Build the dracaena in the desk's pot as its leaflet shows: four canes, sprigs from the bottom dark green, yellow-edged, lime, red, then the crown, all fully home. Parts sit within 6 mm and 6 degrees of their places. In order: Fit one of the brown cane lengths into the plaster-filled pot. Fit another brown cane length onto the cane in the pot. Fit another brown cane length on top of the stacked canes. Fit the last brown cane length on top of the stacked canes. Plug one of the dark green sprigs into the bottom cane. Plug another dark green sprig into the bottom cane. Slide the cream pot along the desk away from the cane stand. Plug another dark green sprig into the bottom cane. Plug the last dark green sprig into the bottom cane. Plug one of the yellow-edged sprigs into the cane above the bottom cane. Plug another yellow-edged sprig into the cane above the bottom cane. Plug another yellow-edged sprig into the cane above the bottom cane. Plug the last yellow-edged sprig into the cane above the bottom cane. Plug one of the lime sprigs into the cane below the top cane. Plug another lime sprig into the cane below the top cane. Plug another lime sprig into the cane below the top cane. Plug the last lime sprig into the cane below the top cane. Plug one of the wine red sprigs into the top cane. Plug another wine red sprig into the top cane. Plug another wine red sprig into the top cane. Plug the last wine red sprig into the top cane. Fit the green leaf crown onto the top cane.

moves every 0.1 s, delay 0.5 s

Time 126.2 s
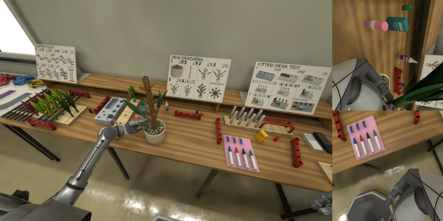C543 R605610269419556483547580537014t515529634i516572636m507547580r489544571e637509198 L468639380593474524490416446003t516466635i518443634m507451568r489453560e400639266

hold
hold
hold
hold
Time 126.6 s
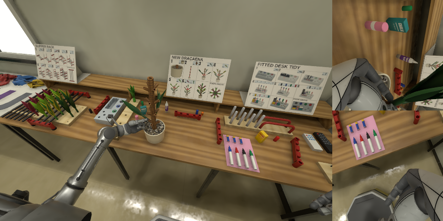C543 R605610269419556483547580537014t515529634i516572636m507547580r489544571e637509198 L468639380593474525491416446003t516466635i518443634m507451568r489453560e400639266

hold
Lt501486497i501505498
Lt500494499i500502499
Lt500500499i500499500
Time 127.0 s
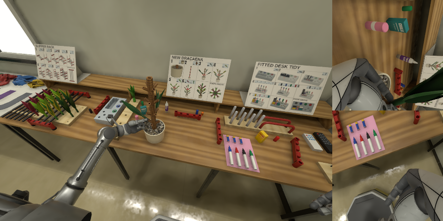C543 R605610269419556483547580537014t515529634i516572636m507547580r489544571e638509198 L468639380593474525491416446003t516467635i518443634m507451568r489453560e400639266

Lt500500499
Li500498500
Lt500499500
Lt500501500i499497500
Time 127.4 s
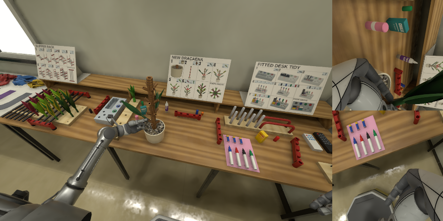C543 R605610269419556483547580537014t515529634i516572636m507547580r489544571e638509198 L468639380593474525491416446003t516467635i518444634m507451568r489453560e400639266

Lt499503500i498491501m500500502r500501502
Lt499506499i498484501m500501505r500501505
Lt499504499i498484500m500503506r500502510
L500501499500500499500t500500499i499493500m500500505r500500510
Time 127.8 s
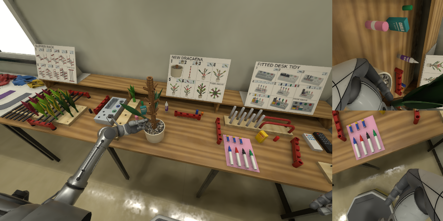C543 R605610269419556483547580537014t515529634i516572636m507547580r489544571e637509198 L468639380594475524491416446007t515470635i518442634m507451568r489454559e399639266

Lt500498500m500499505r500501510
Lm499499504r500500509
Lt500499500r500499509
Lt500499500m500500502
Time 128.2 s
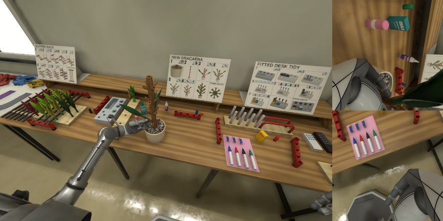C543 R605610269419555483547580537014t515529634i516572636m507547580r489544571e637509198 L469639379594475524491416447017t514474634i516430635m507452571r489455561e400639266

Lm500500502r499496508
Lm500500502r499496508
Lm500500502r499495508
Lr499494508
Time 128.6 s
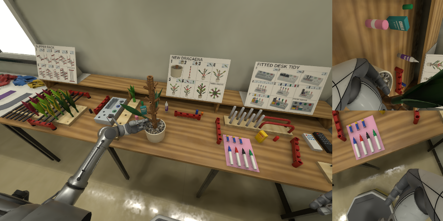C543 R605610269419555483547580537014t515529634i516572636m507547580r489544571e637509199 L469639380594475525491416447018t515473634i516425635m507453577r490460569e399639267

L499506501t499502500i500499500r499493507
L494507498t499506500i500495500r499493506
L489507495t498509500i500492500r499493506
L485507492t498511500i500490500r499493505
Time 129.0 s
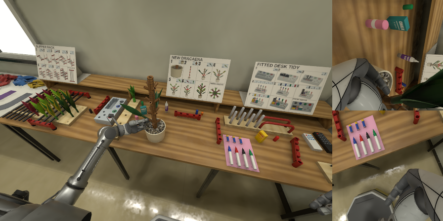C543 R605610269419555483547580537014t515529634i516572636m507547580r489544571e637509199 L469638380594475525492415448017t515472634i516425635m507453579r490461573e399639267

L483504490t498511500i500489501r499494503
L482498488i500492501r500500496
L483497487t499505500i500495500r501503494
L487498491502501501500
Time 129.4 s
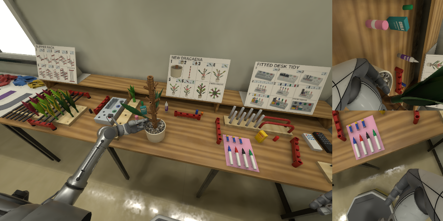C543 R605610269419555483547580537014t515529634i516572636m507547580r489544571e637509199 L468638379594475525492415448022t514476634i516422635m507453580r489458574e399639267

L492499495504501504500r501503496
L494499498506501508500
L496499498508502510500
L496499497510502512500
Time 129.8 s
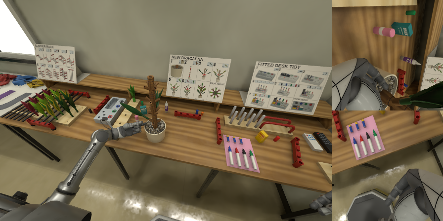C543 R605610269419555483547580537014t515529634i516572636m507547580r489544571e637509198 L461639374593474525491416447040t512488634i516410636m507453580r488453577e395637260

L497501496511502514500
L498502496511503514500
L498502496511503514500
L498503497511503514500
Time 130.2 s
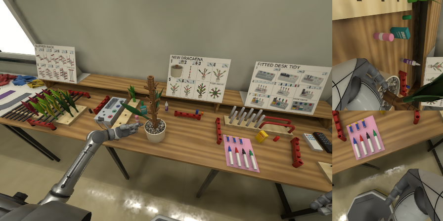C543 R605610269419555483547580537014t515529634i516572636m507547580r489544571e637509198 L457639373596481522497419441043t512490634i516409635m507453580r490456572e392636258

L499503497512503514500
L499504497512503514500
L498505498511503514500
L497505499511503514500
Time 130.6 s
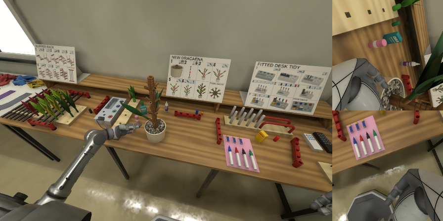C543 R605610269419555483547580537014t515529634i516572636m507547580r489544571e637509198 L457641371599497516510430429043t512490634i516409635m507453580r490456571e389634258

L497505500511504514500
L498507501512504514500
L499508503512503514500
L500511503511504514500
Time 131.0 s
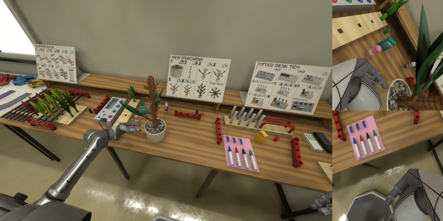C543 R605610269419555483547580537014t515529634i516572636m507547580r489544571e637509198 L456643370598516512519447418043t512490634i516409635m507453580r490456571e387633257

L502513504511504513500
L504519505512505512500
L507523507512505510500
L508524507510505507500
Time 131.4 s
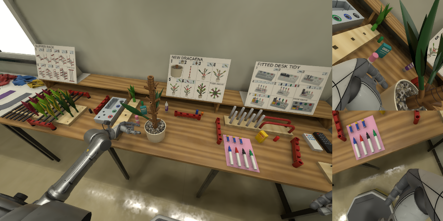C543 R605610269419556483547580537014t515529634i516572636m507547580r489544571e637509198 L455647371593535512524467409043t512490634i516409635m507453580r490456571e386633257

L507523506508505504500
L505518504506504502500
L503513502504502500500
L501506501
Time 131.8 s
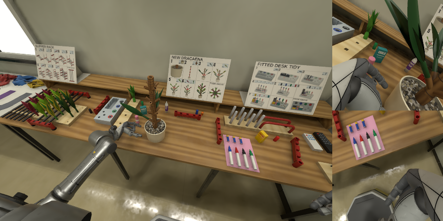C543 R605610269419556483547580537014t515529634i516572636m507547580r489544571e637509198 L456655373586550513522488403043t512490634i516409635m507453580r490456571e388633258

hold
hold
L502502500
L505504500
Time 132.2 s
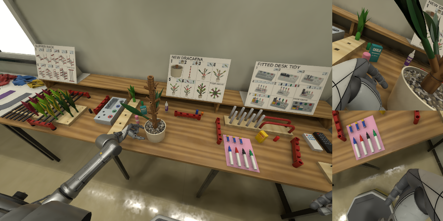C543 R605610269419556483547580537014t515529634i516572636m507547580r489544571e637509198 L460664375584553513515500401043t512490634i516409635m507453580r490456571e389634261

L506505501
L506506501
L506506500
L506505500
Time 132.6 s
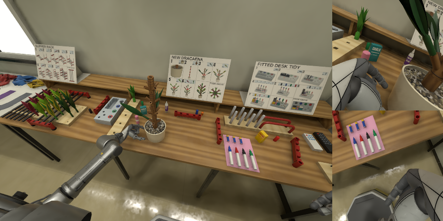C543 R605610269419555483547580537014t515529634i516572636m507547580r489544571e637509198 L460665376584553513515500401043t512490634i516409635m507453580r490456571e389634262

L506504499
L507503499
L508501498
L508500497
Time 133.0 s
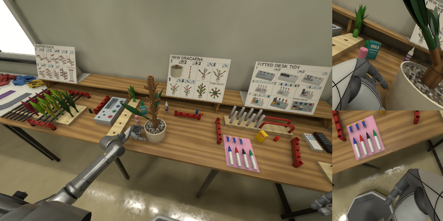C543 R605610269419555483547580537014t515529634i516572636m507547580r489544571e637509198 L463668377584552513515500401043t512490634i516409635m507453580r490456571e392635263

L510500496
L512500496500501500500i502504501
L513500496i503506501
L514500495i503509501
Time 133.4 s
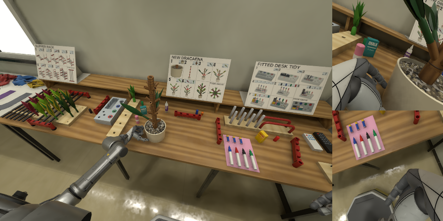C543 R605610269419556483547580537014t515529634i516572636m507547580r489544571e637509198 L466669377584553513516500401043t512490634i515408635m507453580r490456571e395637263

L514500495i504511501
L513500495i504513501
Lt500501500i504508502
L508499496t500497500i502510502m500500499r500500499
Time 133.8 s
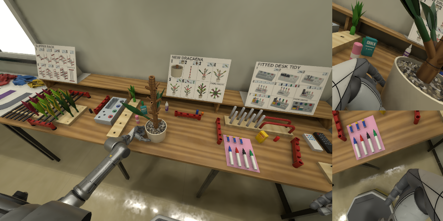C543 R605610269419556483547580537014t515529634i516572636m507547580r489544571e637509198 L468669376584553514516501401046t512490634i514403635m507453580r490456571e399639261

Lt500494500i501508501m500500497r500500497
Lt500495500m500500496
Lt500496500i501508500r500500497
L504499498t500496500m500500497r500500497
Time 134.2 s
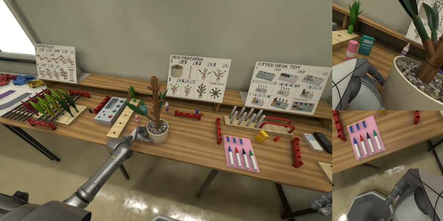C543 R605610269419556483547580537014t515529634i516572636m507547580r489544571e637509198 L472669375584553514517500401046t512490634i515402635m507453580r490456571e402641260

L507499497t500496499m500500497
L510499496t499496499m500500497r500499498
L514499495t499497500
L518499494t499498500r500499499
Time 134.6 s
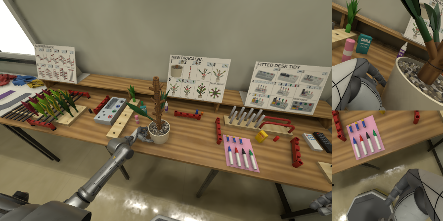C543 R605610269419556483547580537014t515529634i516572636m507547580r489544571e637509198 L473669374584553514516500401044t512489634i516404636m507453577r490456569e402641260

L520499493t498498500
L522499493t498498500
L522499493t498499500
L522499493t498499500i503510501
